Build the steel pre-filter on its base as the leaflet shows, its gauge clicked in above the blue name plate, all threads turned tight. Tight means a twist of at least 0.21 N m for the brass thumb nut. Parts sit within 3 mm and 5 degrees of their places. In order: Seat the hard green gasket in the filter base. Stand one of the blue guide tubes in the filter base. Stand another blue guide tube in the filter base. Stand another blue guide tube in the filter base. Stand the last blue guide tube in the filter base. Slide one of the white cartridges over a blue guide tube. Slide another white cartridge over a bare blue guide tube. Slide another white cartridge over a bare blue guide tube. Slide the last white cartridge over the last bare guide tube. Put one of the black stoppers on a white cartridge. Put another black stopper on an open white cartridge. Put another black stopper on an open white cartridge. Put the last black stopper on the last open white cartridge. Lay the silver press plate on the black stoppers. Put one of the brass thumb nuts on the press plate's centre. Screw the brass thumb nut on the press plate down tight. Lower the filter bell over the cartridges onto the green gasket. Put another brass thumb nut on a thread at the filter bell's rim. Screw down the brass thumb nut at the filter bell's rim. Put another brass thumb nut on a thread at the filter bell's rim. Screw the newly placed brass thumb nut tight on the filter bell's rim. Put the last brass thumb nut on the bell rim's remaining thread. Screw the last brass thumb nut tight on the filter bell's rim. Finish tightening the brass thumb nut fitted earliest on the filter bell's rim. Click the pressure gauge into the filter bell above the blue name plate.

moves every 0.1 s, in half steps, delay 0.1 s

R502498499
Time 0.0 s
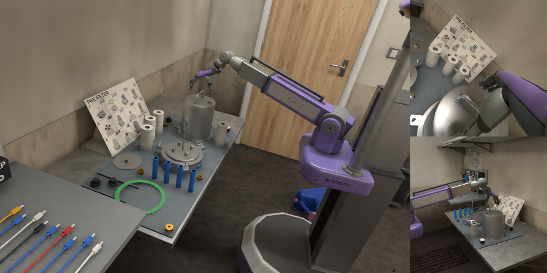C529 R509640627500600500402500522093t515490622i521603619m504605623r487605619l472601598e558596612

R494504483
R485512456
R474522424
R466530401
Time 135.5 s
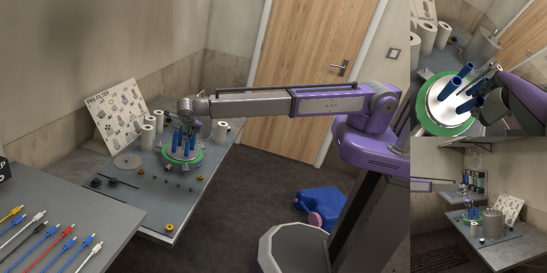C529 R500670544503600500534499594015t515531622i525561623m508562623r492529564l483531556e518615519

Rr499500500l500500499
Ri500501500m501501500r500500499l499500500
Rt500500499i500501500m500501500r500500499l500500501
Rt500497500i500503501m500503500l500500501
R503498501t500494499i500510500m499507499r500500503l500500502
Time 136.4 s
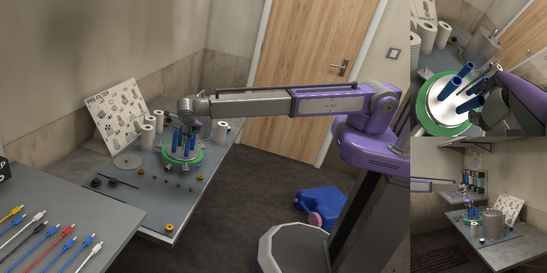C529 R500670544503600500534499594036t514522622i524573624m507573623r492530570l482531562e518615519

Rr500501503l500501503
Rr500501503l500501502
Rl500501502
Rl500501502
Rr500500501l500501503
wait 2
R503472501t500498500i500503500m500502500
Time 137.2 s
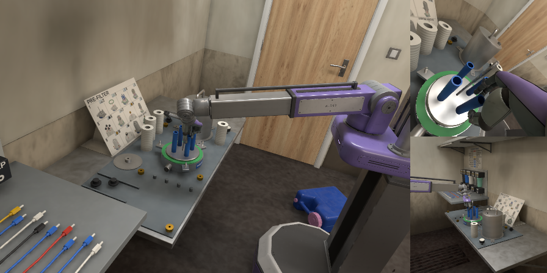C529 R500670544503600500534499594035t515522622i524572623m507573623r492531578l482532570e518615519

R506448504t500494500i500507500m500506500
R515440518t500491500i500510500m500509500
R527452536t500489500i500511500m500511500
R545466565t500489500i499511500m499511500
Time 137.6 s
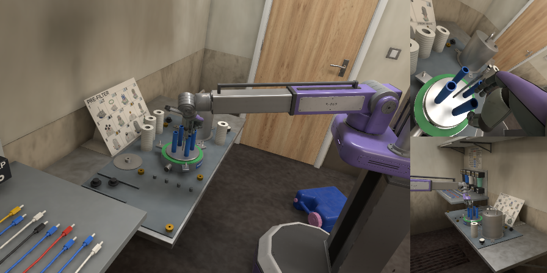C529 R501663545503600500534499594046t515517622i524578623m507578623r492531578l482533570e519609520

R565482589t500489500i500510499m499510500
R575496602501500502500i500506499m500507500
R579504607t500496500
R577510608501500502500
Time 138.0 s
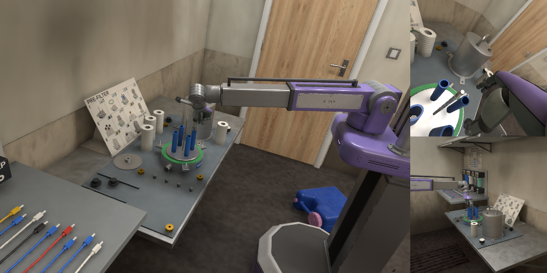C529 R512659561502600499534500594072t515504622i524591623m506591623r492531578l482533570e530605533

R578514610
R577516608501500502500
R577516608
R577516608
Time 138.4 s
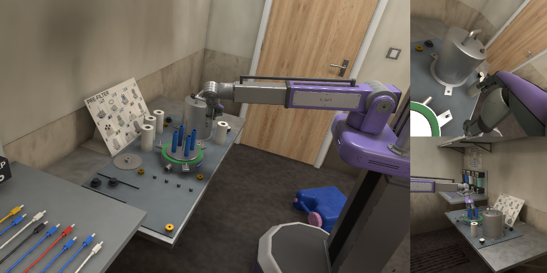C529 R527661582501600499534500594074t515503622i524592622m507592623r492531578l482533570e545607551

R575520607
R569526598503500501500
R557532582
R538536555
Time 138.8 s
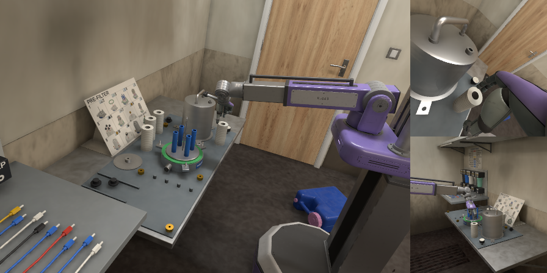C529 R541666603501600499534500594074t515503622i524592622m507592623r492531578l482533570e559611568

R517536528501502502500
R506524508
hold
hold
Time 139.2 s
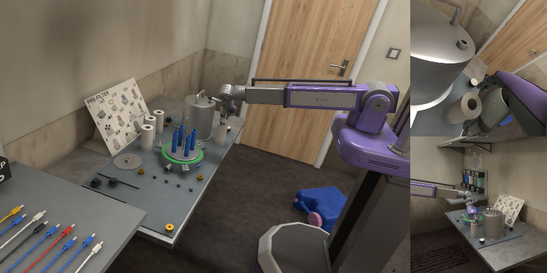C529 R546673610500600500534500594074t515503622i524592622m507592623r492531578l482533570e563617574

hold
R501516502
R501532502
R501540502
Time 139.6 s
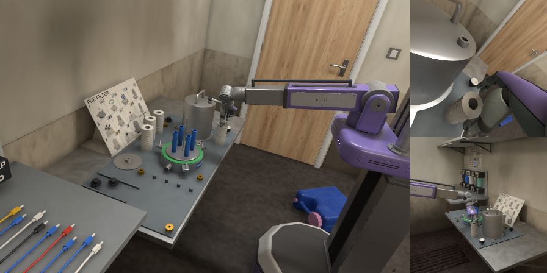C529 R546675610500600500534500594074t515503622i524592622m507592623r492531578l482533570e563618574

R500534500
R500520500
hold
hold
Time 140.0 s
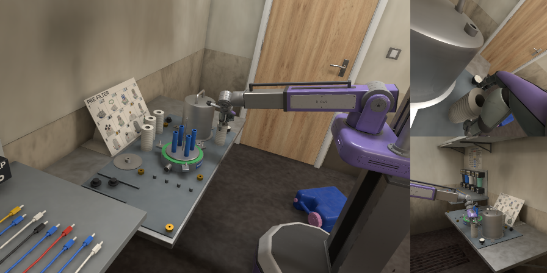C529 R546681610500600500534500594074t515503622i524592622m507592623r492531578l482533570e563623574

R503498501t500501500i500492501m500498500
Rt500504500i500489501m500495500
Rt500508500i500487501m500491500
Rt500510500i500489500m500490500
Rt500510500i500497500m500489500
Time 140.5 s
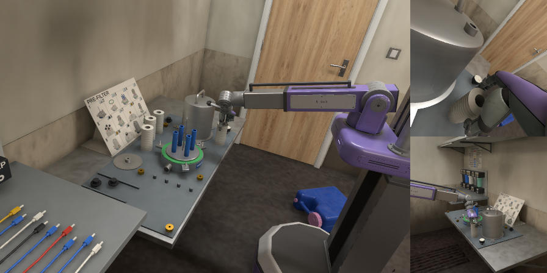C529 R546681611500600500534500594063t515507622i524582623m507587623r492531578l482533570e563623574

Rt500503501i500502500m500499500
Rt501507499i499496499m500497499r500499498l501499499
Rt501518497i498488499m499491498r500499496l501499497
Rt502527494i498483498m499485497l502499496
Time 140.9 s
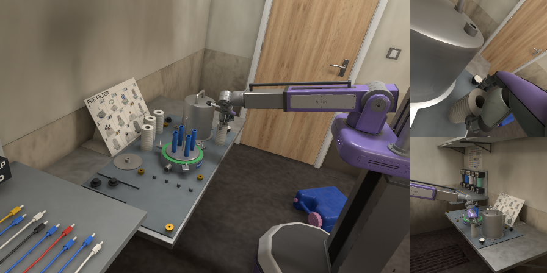C529 R546681611500600500534500594054t515512622i524580623m507582623r492531578l482532570e563623574

Rr500499496l502499496
Rt502530492i498480497m500483496r500499496l502500496
Rr500499496l501499496
Rr500499496l501499496
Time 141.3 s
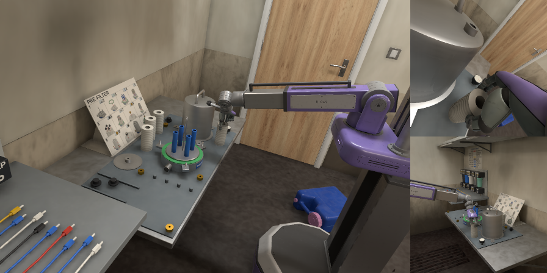C529 R546681611500600500534500594051t516513622i524578623m506579623r492530573l484531564e563623574

Rr500499496l500499496
Rt501530492r500499496
Rr500499496l500500498
Rr500499496l500501498
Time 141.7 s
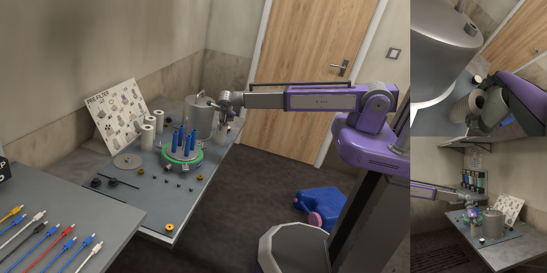C529 R546681610500600500534500594051t515513623i524578623m506579623r492528568l483530559e563623574

hold
hold
Rr500501498
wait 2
R500466496r499501498
R497432488
R488402468
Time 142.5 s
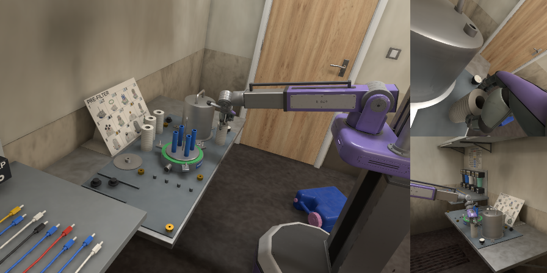C529 R546679610500600500534500594051t515513623i524578623m506579623r492529565l483531557e563622574

R477394445
R465400422
R459410409497498499500
R452420399
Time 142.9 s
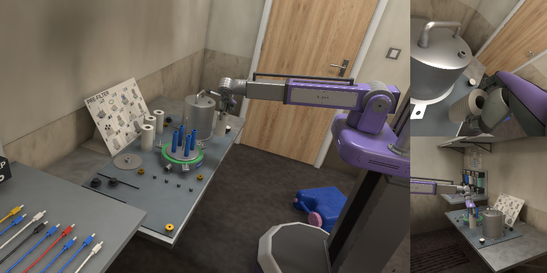C529 R542659601500600500534500594051t515513623i524578623m506579623r492529564l483531557e560605566

R449426396
R443432394
R439436394
R433438394
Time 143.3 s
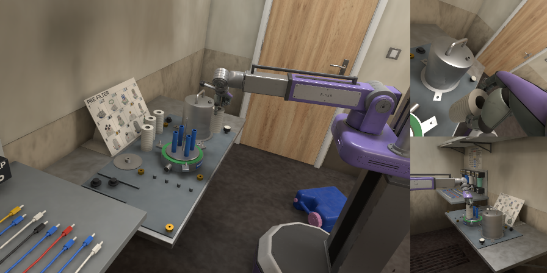C529 R532645580500600499533500594051t515513623i524578623m506579623r492529564l483531557e551593549

R430442398496500500500
R422444401
R418448405
R416458417
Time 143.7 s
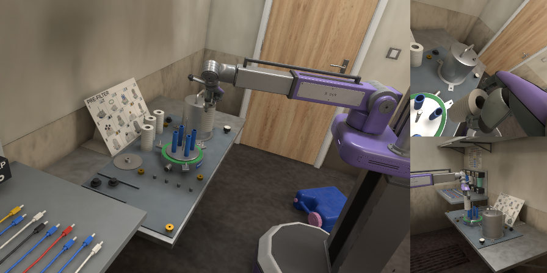C529 R518633560500600498534502594051t515513623i524578623m506579623r492529564l483531557e537583533

R421478432
R442506458
R464528479t500530491i499481497r500500498
R486542493
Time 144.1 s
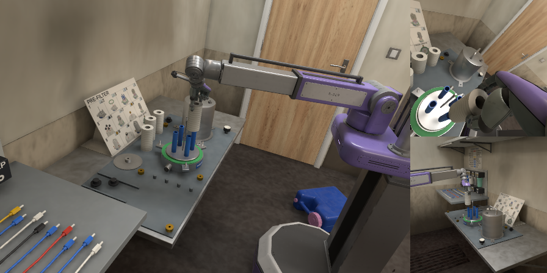C529 R502629546501600498534502594051t515513623i524578623m506579623r492529564l483531557e521579521

R497542499
R503526503
hold
Rt503530491
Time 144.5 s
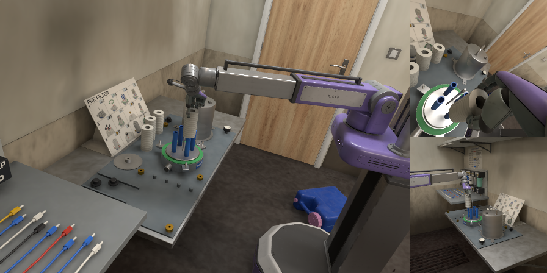C529 R500637545500600498534502594050t513513622i525578623m506580623r492529564l483531557e520586520

R503498501
hold
hold
R500498500t504530491i497481497
R500500500
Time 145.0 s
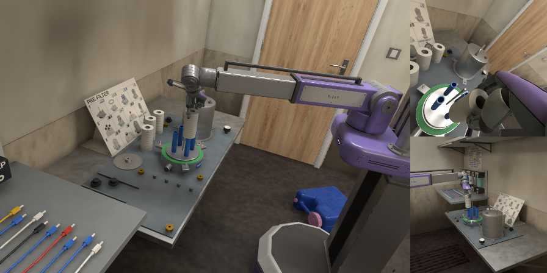C529 R500637545500600498533502594050t513513622i525578623m506580623r492529564l483531557e520586520

R501504502
R503506501
R503508501
R503508501
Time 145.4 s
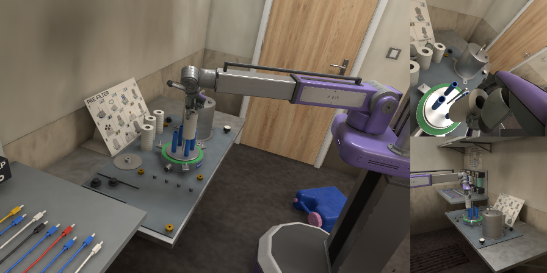C529 R500638545500600498534502594051t515513622i524578623m506580623r492529564l483531557e519587520

R503508503
R503504503
hold
R503498501
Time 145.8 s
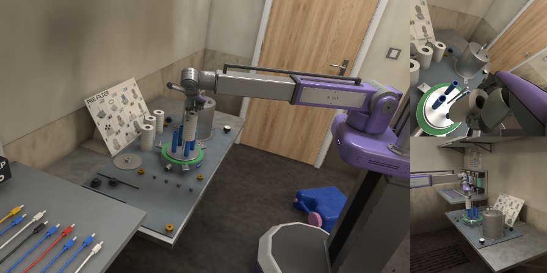C529 R500640545500600498533502594051t515513622i524578623m506580623r492529564l483531557e519589520

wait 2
R503526501
R503556501
R503576501
R503578501
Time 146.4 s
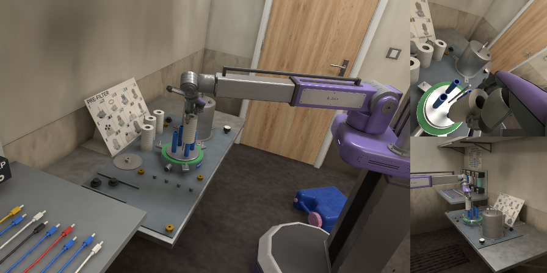C529 R500646545500600498533502594051t515513622i524578623m506580623r492529564l483531557e519594520

R503576503
R503568503
R503548501
R503532501
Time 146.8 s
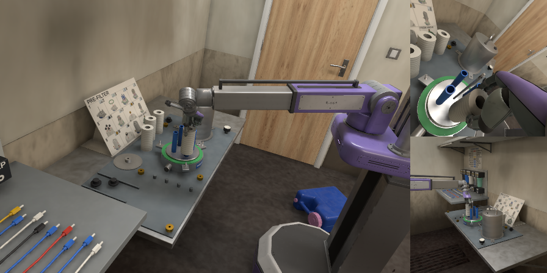C529 R500661545500600498534502594051t515513622i524578623m506580623r492529564l483531557e519607520

hold
hold
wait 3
R503500501t501516497i499490499m500491498r500500499
Rt500501500i500501500m501500500r500499500l501500500
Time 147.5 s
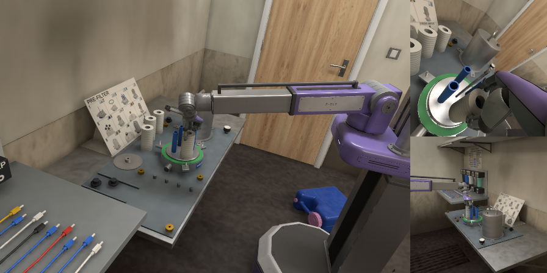C529 R500665545500600498533502594051t515513622i524579623m506580623r492529564l483531557e519610520

Rt500499500m500501500r499500500l500500499
Rr500500499l499500500
Rt500499500i499500500m499500500r500501500l500500501
Rt500499500i500501500m500501500l500500501
Rt500495500i500505500m500505500r500500501l501500501
Rt500493499i500509500m500508500r500501506l500500506
Rt500496499i500507500m500506500r500501507l500500509
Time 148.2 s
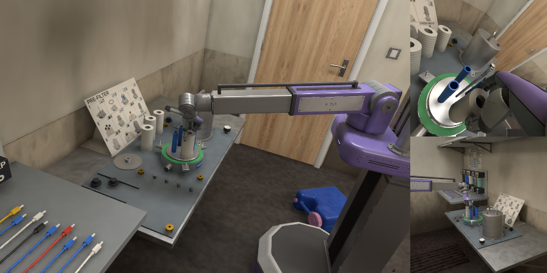C529 R500666545500600498533502594061t515508623i524583623m506585623r492529565l482531557e519611520

Rt500499500i500503500m500502500r499501505l500500505
Rt500502500r499501503l500501507
Rr499501503l500501506
Rr500501503
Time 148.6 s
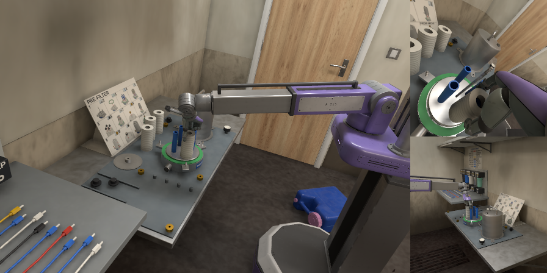C529 R500666545500600498533502594067t515506622i524588623m506589623r491530573l482531565e519611520

Rr500501503
Rr500500502l500501502
R501494502r500500502l500501502
R501472502
R503448501
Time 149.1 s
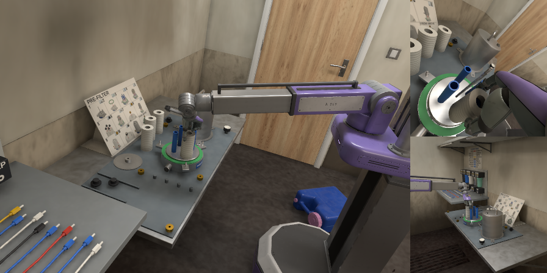C529 R500665545500600498533502594066t515507622i524588623m506589623r491531578l481532570e519611520

R508420503500502500500
R511404504
R506394504
R500400500
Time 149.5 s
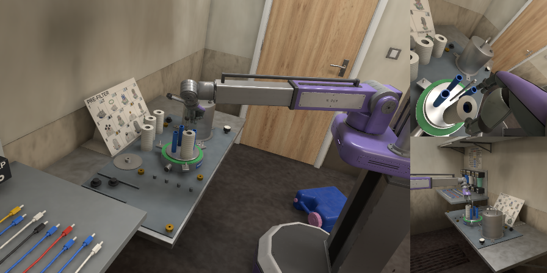C529 R501649545500600498534502594066t515507622i524588623m506589623r491531578l481532570e520599520

R497418499
R498444501
R499470503
R501488502
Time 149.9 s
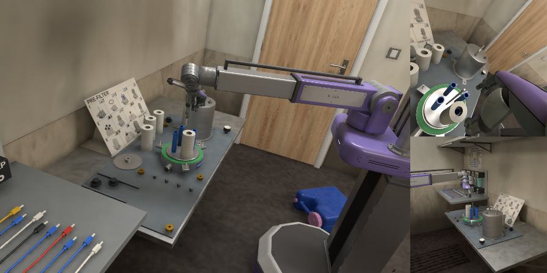C529 R500635545500600498534502594066t515507622i524588623m506589623r491531578l481532570e519585520

hold
hold
B502498500
B506493500
B512485500
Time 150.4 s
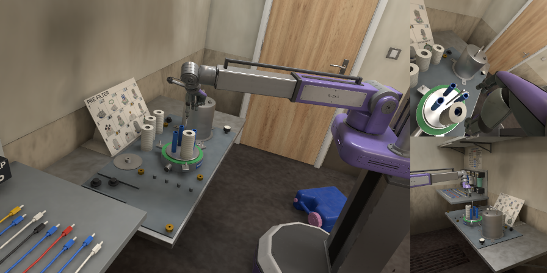C529 R500634545500600498534502594066t515507622i524588623m506589623r491531578l481532570e519584520

B519478500
B526471500
B532464500
B536458500
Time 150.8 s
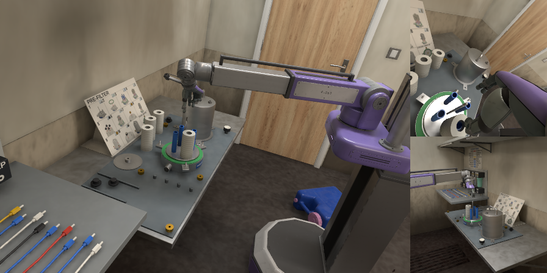C529 R494634555500600498534502594066t515507622i524588623m506589623r491531578l481532570e513584531

B540454501
B542451501
B544449500
B544448500
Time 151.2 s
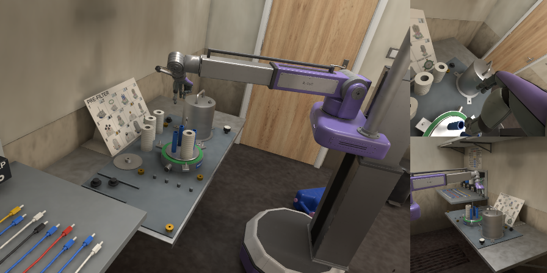C529 R482634578500600498534502594066t515507622i524588623m506589623r491531578l481532570e501584553

B544449500
B543451500
B540454500
B537458501
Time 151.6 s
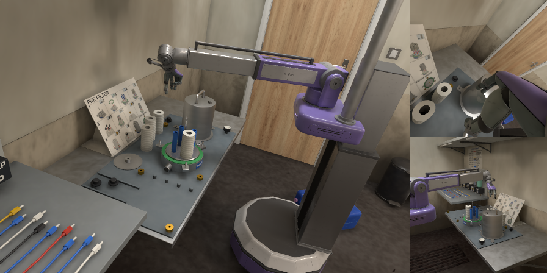C529 R468635603500600498534502594066t515507622i524588623m506589623r491531578l481532570e488584578

B532463500
B527469500
B520477500
B513485500
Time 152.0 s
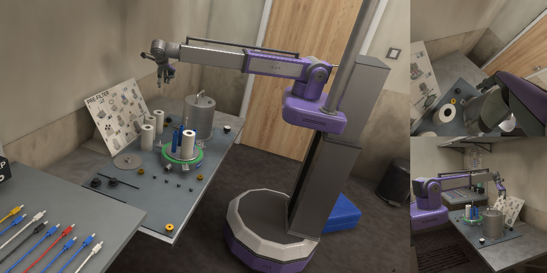C529 R458635622500600498534502594066t515507622i524588623m506589623r491531578l481532570e478584597

R504496498500498500500 B506492500
hold
hold
hold
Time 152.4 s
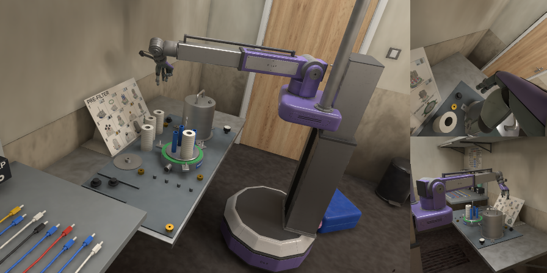C529 R456634627501600497533502594066t515507622i524588623m506589623r491531578l481532570e475583602

hold
hold
R503498501
hold
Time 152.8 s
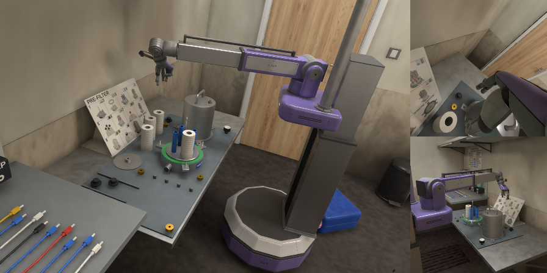C529 R456634627501600497533502594066t515507622i524588623m506589623r491531578l481532570e475584602

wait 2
R502514499500484500500t500496500i500503499m500503500
R502532495500464500500
R502552490501444502500
R503562488501434502500
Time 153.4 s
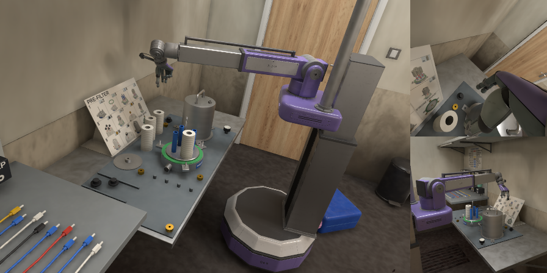C529 R456638626501600498523502597071t515504622i524590623m506591623r491531578l481532570e478586601

R503570488501426502500
R502574486501422502500
R502574486502422504500
R502572486502424504500
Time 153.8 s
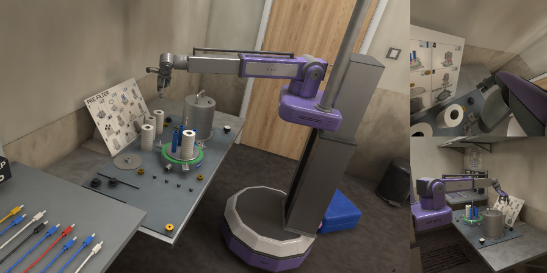C529 R455651624502600499475501597073t515503622i524591622m506591623r491531578l481532570e490598600

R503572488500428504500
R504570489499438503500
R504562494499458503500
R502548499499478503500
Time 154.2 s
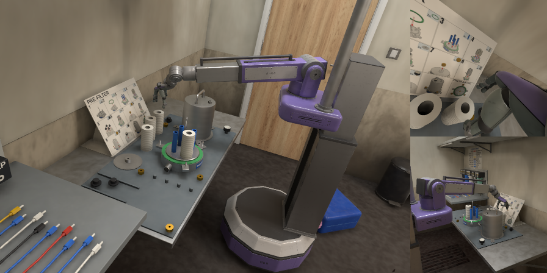C529 R456666621501600500433500574073t515503622i524591622m506591623r491531578l481532570e501611604

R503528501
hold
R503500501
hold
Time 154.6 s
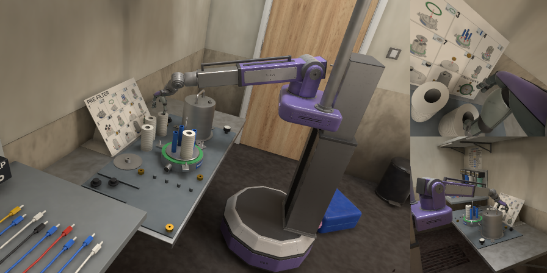C529 R456673621500600500426500567073t515503622i524591622m506591623r491531578l481532570e503617606

hold
R520494487
R541492473
R551490466
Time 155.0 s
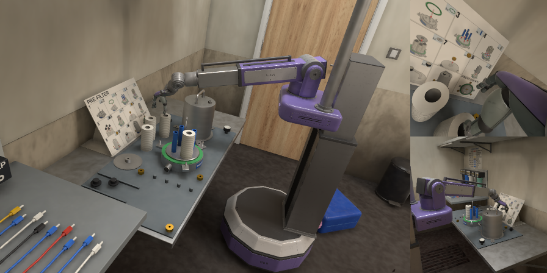C529 R456673620500600500426500567073t515503622i524591622m506591623r491531578l481532570e504617605

R546492471
R530500480
R517506488
R507506497
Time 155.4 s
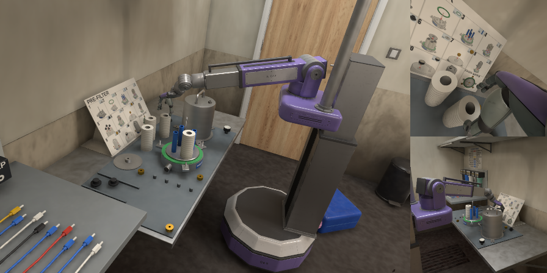C529 R465672614500600500426500567073t515503622i524591622m506591623r491531578l481532570e513616600

hold
R501498502
hold
hold
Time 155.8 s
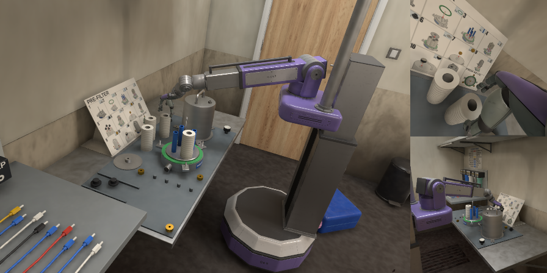C529 R466673613500600500426500567073t515503622i524591622m506591623r491531578l481532570e513617599

R504500500
R505506498
R505518498
R502528499
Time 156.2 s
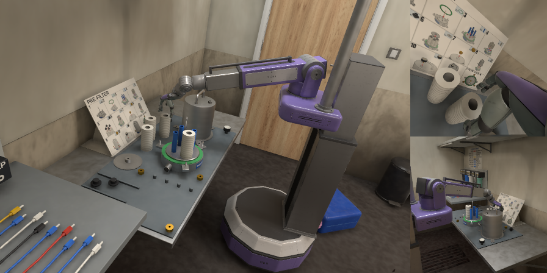C529 R466674613500600500426500567073t515503622i524591622m506591623r491531578l481532570e513617599

R503534501
R503530501
R503518501
hold
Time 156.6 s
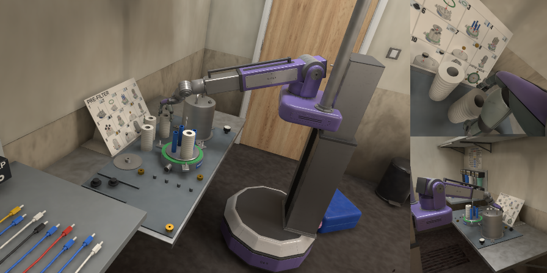C529 R466680613500600500426500567073t515503622i524591622m506591623r491531578l481532570e513622599

hold
Rt500501500i500498500m500498500
Rt500505500i500495501m500495500
Rt500508500i500492500m500492500
Rt500511500i500490500m500490500
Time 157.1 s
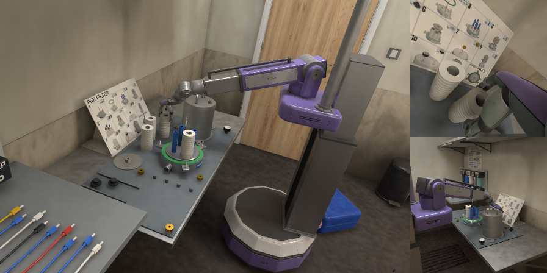C529 R466681613500600500426500567067t515506622i524588623m506588623r491531578l481532570e513623599

Rt500509500i500489500m500489500
Rt500507500i500495500m500495500
Rt501500500m500498499l501500500
Rt501513498i499493500m500493498r500499496l501500498
R501500502t502525495i498487499m500487497l502499496
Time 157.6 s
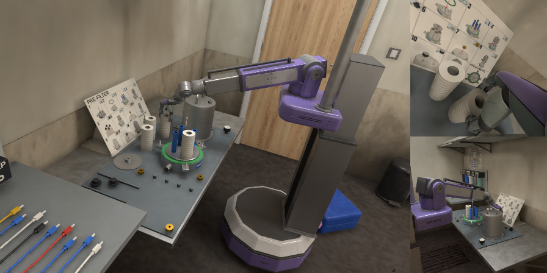C529 R466680613500600500426500567054t515511622i524580623m506581623r491531578l481532570e513623599

Rt502528494i498486499m500486497r500499496
Rt502530492i498482497m500482496r500499496l502500496
Rr500499496l502500496
Rr500499496l501499496
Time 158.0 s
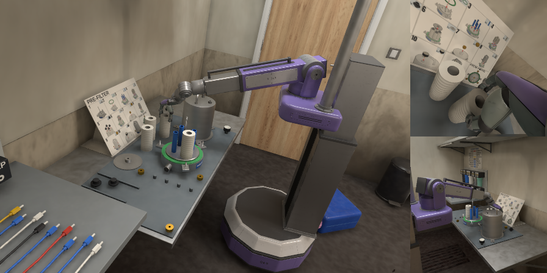C529 R466681613500600500426500567051t515513622i524579623m506580623r492530574l483531566e513623599

Rr500499496l501499496
hold
Rt501530492r500499496l501500497
hold
Rr500499496l500500498
